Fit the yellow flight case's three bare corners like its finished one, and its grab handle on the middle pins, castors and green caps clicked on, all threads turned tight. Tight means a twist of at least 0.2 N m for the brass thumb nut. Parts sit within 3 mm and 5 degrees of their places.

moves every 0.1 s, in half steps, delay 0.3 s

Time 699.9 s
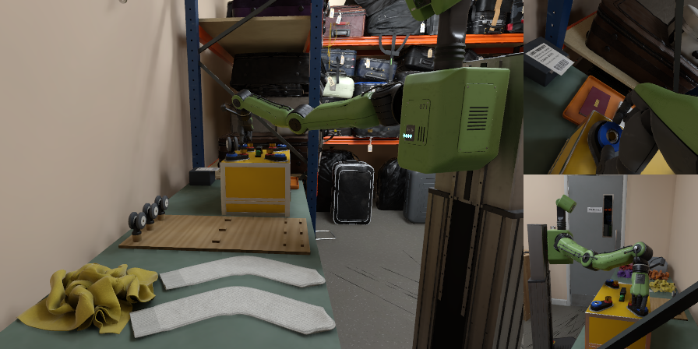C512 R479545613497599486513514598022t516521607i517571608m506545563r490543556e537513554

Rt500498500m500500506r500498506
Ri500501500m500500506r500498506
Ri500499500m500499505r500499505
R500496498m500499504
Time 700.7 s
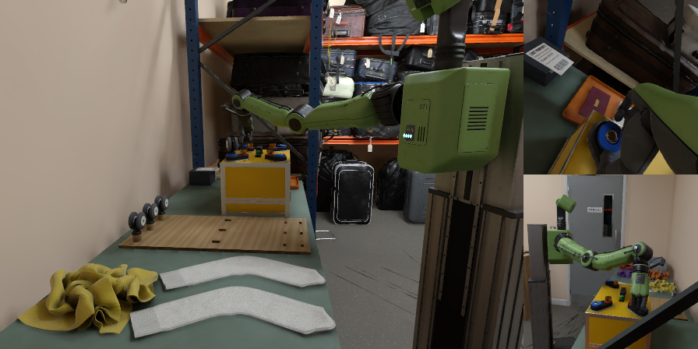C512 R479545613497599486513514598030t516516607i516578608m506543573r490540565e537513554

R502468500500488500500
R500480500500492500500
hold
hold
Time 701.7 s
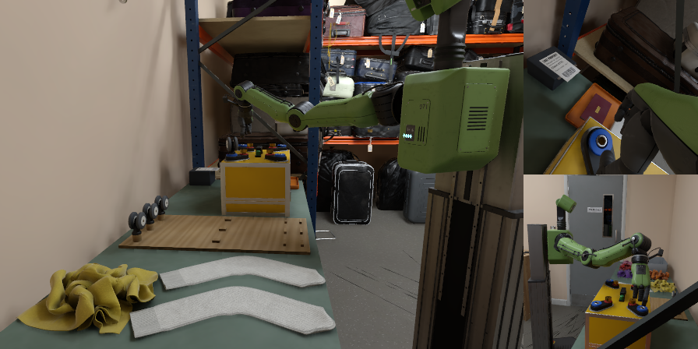C512 R479537613499599486502514599030t516516607i516578608m506543574r490540566e538510555

Rt502487515i502517516m499513534
Rt499478514i504523513m499544547
Rt500478507i507517505m501557535
Rt499486501i504505501m501545515
Rt499493499i504502499m501524501
Ri502503499
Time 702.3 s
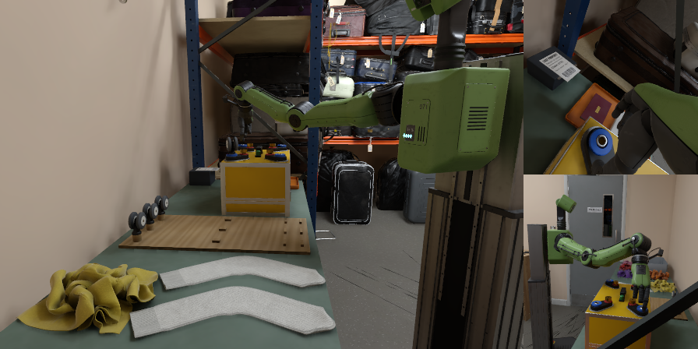C512 R479537613499599486502514599073t516498623i519602625m505571620r490540566e538510555

Rt499499500
R500494500t500512501i500495500m500493500
R500482500502498502500t500517501i500489500m500487500
R500460500503498507500t500514501m500488501
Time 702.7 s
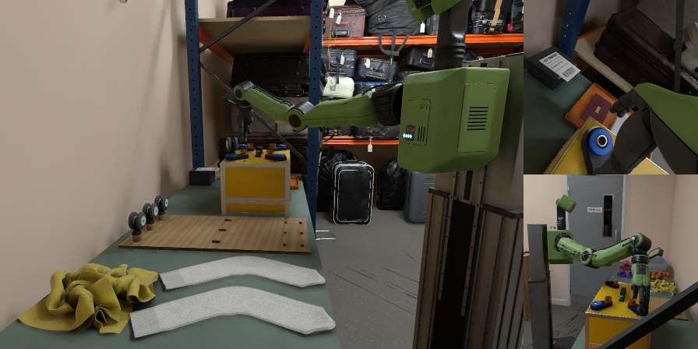C512 R479537613499599486502514599096t515488623i523603625m506605625r490540566e538510555

R502432498505496511500t500512500i501495498m500488500
R499416496506492515500t500511500i500492499m500488500
R490422488506488515500t500505500i500488500m500488500
R475446478508482511500t500504500i500494500m500495500
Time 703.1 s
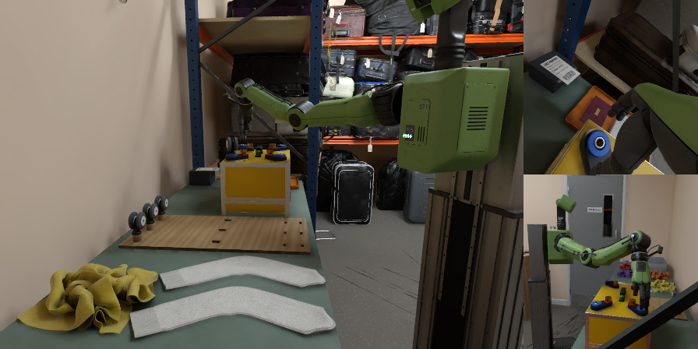C512 R479533613496599487500513599075t515503624i523592626m506594625r490540566e538509556

R451480463509474505500t500503500i500495500m500496500
R434506450510468499500i500499500
R427520443510466497500t499500500
R426524439510466497500t500502500i500498500m500498500
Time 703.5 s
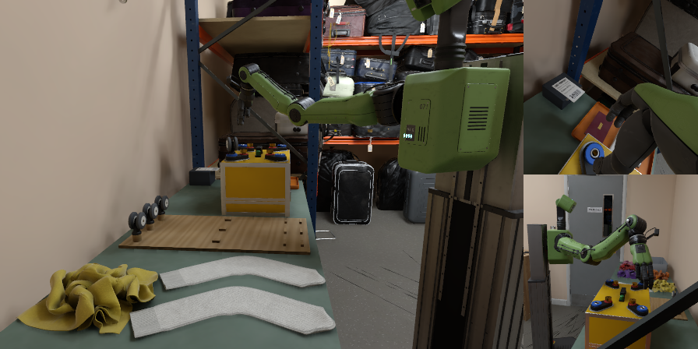C512 R476517611488599492490507599055t515512624i524582625m506581626r490540566e538506556

R427526435510464497500t500501500m501500500
R429524431510464497500i500499500
R432524427510466499500m500501500
R432526424510466499500t500499500
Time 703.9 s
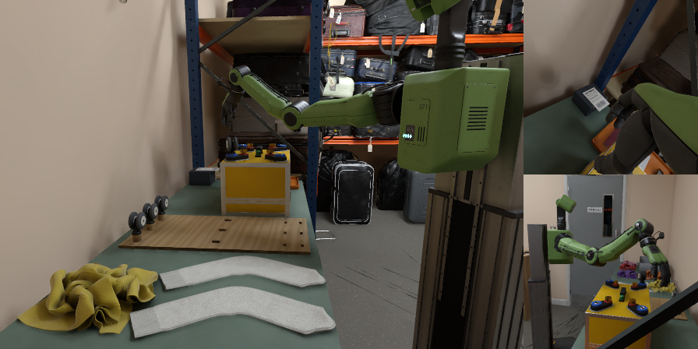C512 R461520599490599496466500594051t515514624i523581625m506579626r490540566e532510549

R434526422510466499500
R439526420512464500500
R441524417512464500500
R444524415510466501500
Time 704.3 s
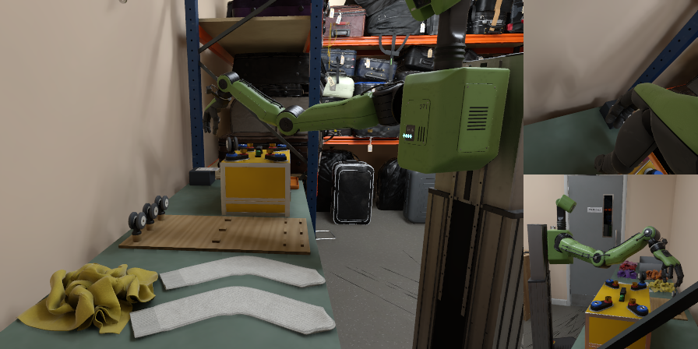C512 R446526584492600502442494581050t515515624i523579625m506579626r490540566e526514541

R444526411510466501500
R449526408512466504500
R453524408512468504500
R455522407510468503500
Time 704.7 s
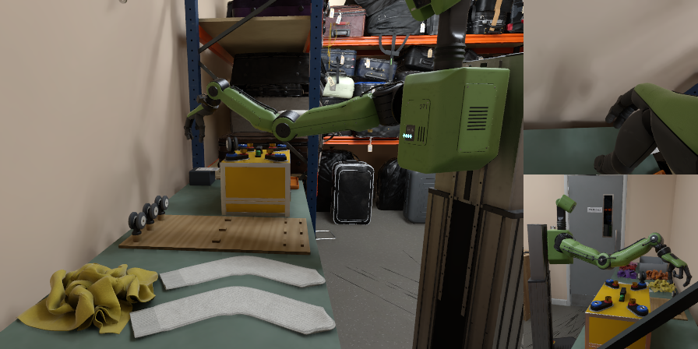C512 R434531566491599509423487563050t515514624i523579625m506579626r490540566e522518532

R459522405510468503500
R462522402512468504500
R466522402511470506500
R471528409509472505500
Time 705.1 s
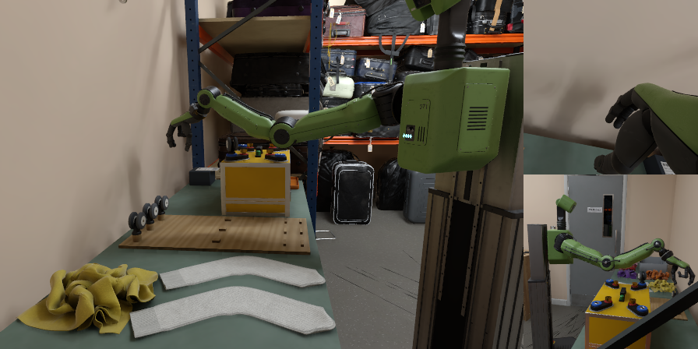C512 R422538544485598515409481537050t515514624i523579625m506579626r490540566e518524519

R476542426507478505500
R485562447504486503500
R492584475502494502500
R497592492500498502500
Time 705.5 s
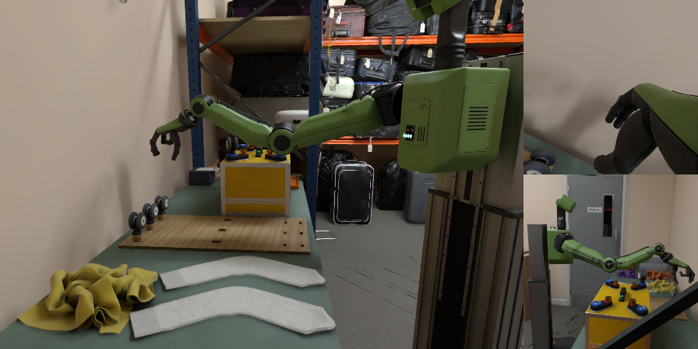C512 R415543524478596519404475515050t515514624i523579625m506579626r490540566e518529510

R500584498
R500566498
R500538498500498500500
R500518498
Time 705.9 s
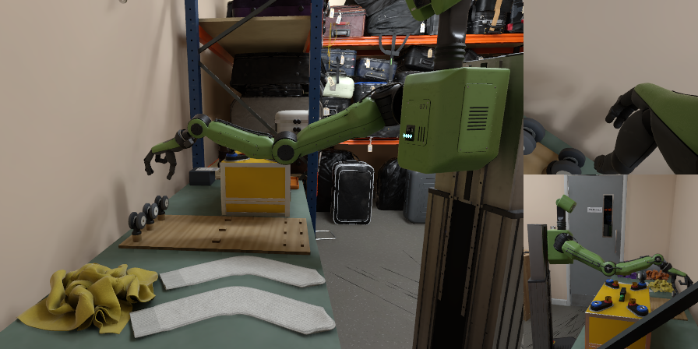C512 R413559519476595519404474510050t515514624i523579625m506579626r490540566e520535509

R500506500500500500500
hold
hold
hold
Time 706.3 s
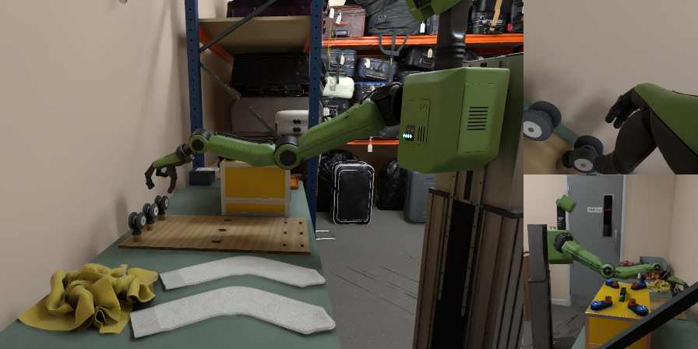C512 R413569519476595518404474509050t515514624i523579625m506579626r490540566e521538509

hold
R500506500
R500516500
R500532500498500500500
R500540500
R502538500
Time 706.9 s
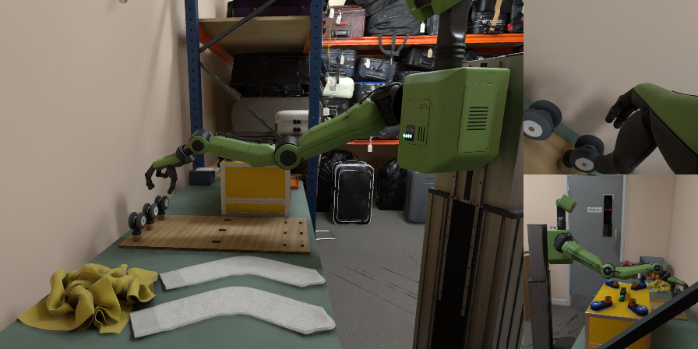C512 R413569519476595518404474509050t515514624i523579625m506579626r490540566e521538509

R502530500
R500520500
R500510498498500500500
R500504498
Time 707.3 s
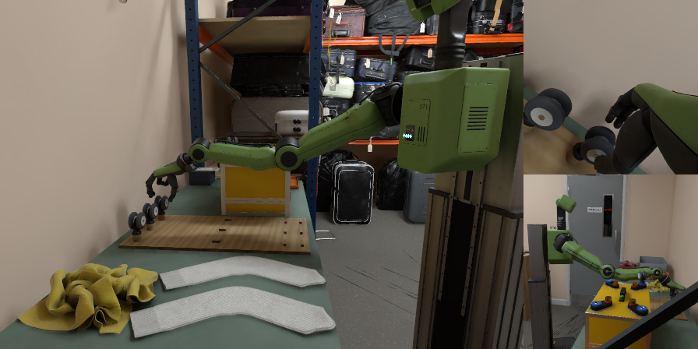C512 R413577519476596517404474509050t515514624i523579625m506579626r490540566e522539508

R500500500500500500500
hold
hold
R500500500
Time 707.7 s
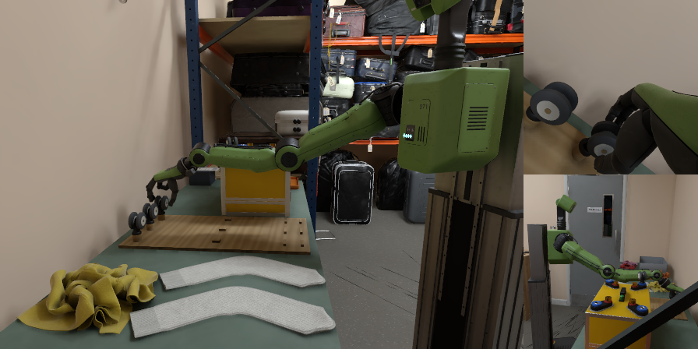C512 R413580519476596517404474510050t515514624i523579625m506579626r490540566e522539508

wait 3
Rt500505500i500495500m500495500
hold
Rt500505500i500495500m500495500
Rt500504500i500495500m500495500
Rt500504500i500495500m500495500
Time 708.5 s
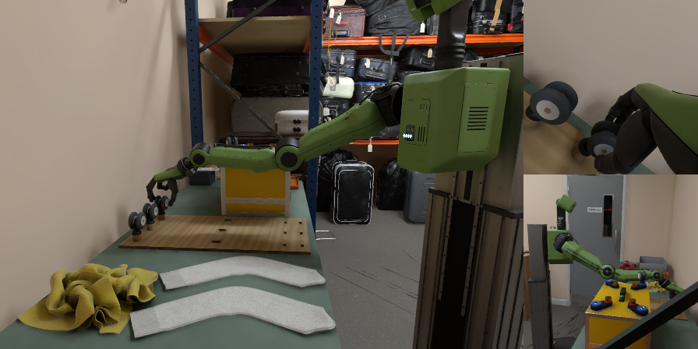C512 R413580519476596517404474510045t515516624i523577625m506577626r490540566e522539508

Rt500504500i500495500m500495500
Rt500504500i500495500m500494500
Rt500501500i500499500m500499500
Rt501512498i500496499m500495498r500500499
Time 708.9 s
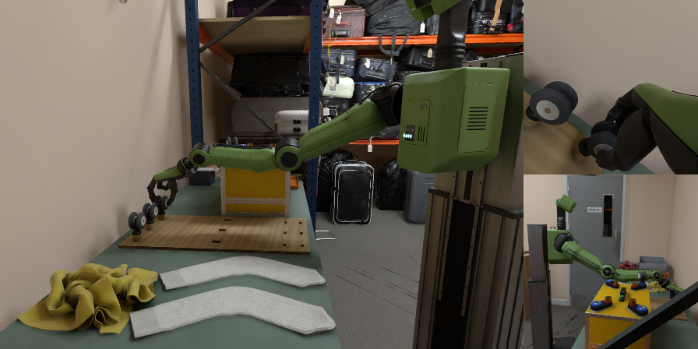C512 R413580519476596517404474510035t515521625i523571625m506571626r490540566e522539508

Rt502523494i499491498m500490496r500500497
Rt503530490i498487496m500487494
Rt502528491r500500497
R500496500t502529491i498485496m499485495r500500497
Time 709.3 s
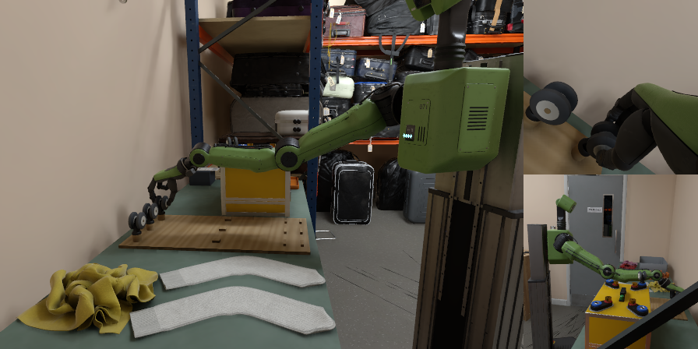C512 R413580519476596517404474510032t515522625i524569625m506569626r490540565e522539508

R500492500i499485496m499485495r500500497
R500476500r500500497
R500456500502500500500
R500448500r500501497
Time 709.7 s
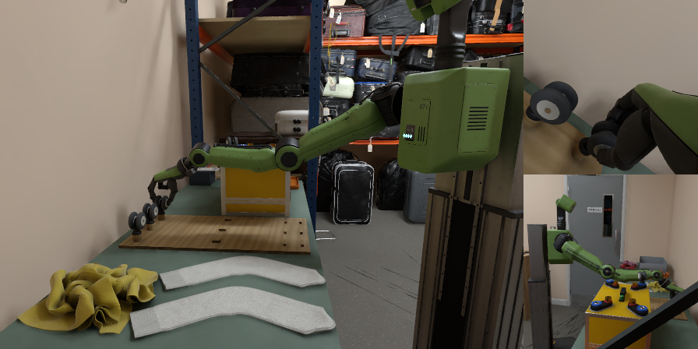C512 R413580519476596517404474510030t515523624i523568625m506569625r490540561e522539508

R500454500
R500472500
R500488500500500500500t503530490r500501499
hold
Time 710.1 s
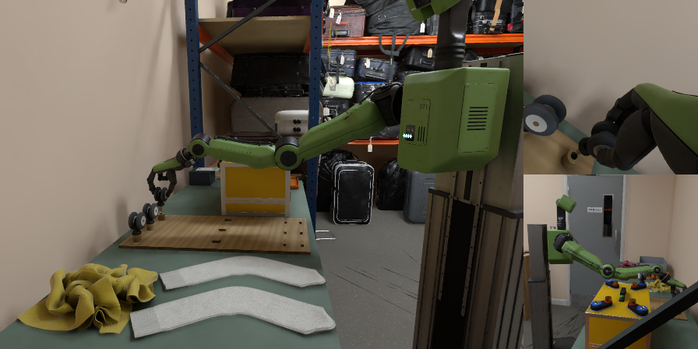C512 R413571519476595518404474510030t515523624i524568625m507568625r490541558e521538508

hold
Rr500502499
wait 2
R501488494
R502472488
R505448479500498500500
